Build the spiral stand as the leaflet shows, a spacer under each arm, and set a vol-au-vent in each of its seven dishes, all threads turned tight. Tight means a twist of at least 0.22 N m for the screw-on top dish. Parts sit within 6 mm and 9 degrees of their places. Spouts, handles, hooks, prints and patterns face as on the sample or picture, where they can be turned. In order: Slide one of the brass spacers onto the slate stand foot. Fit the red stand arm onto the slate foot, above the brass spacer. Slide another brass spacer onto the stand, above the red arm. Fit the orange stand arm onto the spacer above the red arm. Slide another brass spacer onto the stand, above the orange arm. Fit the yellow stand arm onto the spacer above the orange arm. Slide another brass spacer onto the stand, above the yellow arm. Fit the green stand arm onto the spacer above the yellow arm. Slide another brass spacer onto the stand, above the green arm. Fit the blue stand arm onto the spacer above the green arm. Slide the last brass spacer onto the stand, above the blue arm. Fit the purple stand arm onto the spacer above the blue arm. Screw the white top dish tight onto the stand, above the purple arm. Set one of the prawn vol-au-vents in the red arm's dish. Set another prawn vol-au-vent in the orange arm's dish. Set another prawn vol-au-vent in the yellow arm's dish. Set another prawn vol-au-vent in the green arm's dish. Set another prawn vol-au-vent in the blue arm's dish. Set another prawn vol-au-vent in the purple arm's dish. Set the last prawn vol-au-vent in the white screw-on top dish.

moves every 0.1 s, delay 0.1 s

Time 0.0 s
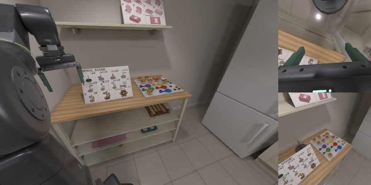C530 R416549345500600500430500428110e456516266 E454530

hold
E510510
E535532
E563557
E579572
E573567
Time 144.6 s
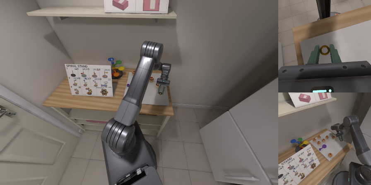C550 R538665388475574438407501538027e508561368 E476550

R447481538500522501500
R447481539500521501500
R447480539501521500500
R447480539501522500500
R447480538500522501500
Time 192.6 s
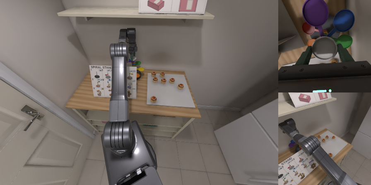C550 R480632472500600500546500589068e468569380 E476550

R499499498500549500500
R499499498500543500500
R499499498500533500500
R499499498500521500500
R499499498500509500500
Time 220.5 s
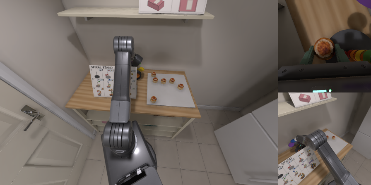C550 R466668455453587518536500593053e476558373 E476550

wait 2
R500504500
R500508500
R500509499
R500507498
R500504498
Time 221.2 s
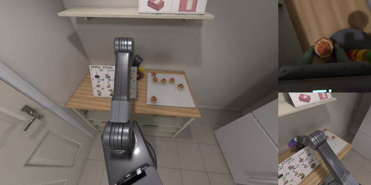C550 R466672455453587518536500593053e477560375 E476550

R499502499500499500516
hold
R499500499500500500500
hold
R500499498
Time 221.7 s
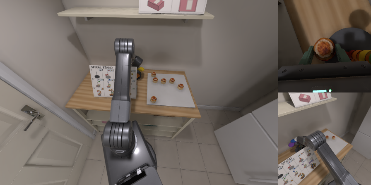C550 R466673455453587518536500593069e477561375 E476550

hold
hold
hold
R505488497
R513477494
R525471488
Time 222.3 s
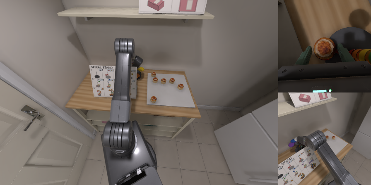C550 R468670454453587518536500593069e478558373 E476550

R535472484
R542479482
R545487480
R547492479
R548493479
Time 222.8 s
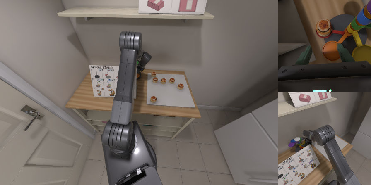C550 R489659445453586518536500593069e490550366 E476550

R548492482
R549491486
R550491493
R550491499
R548494506
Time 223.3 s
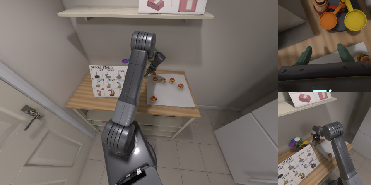C550 R517655439453586518536500593069e505552363 E476550

R546501510
R538517509
R529530505
R518531501
R509524499
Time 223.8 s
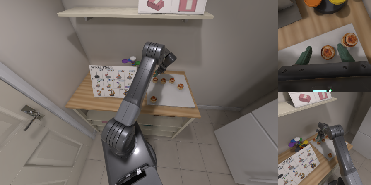C550 R538663443453586517536501593069e516567368 E476550

R503512499
R500503499
hold
hold
R499507500
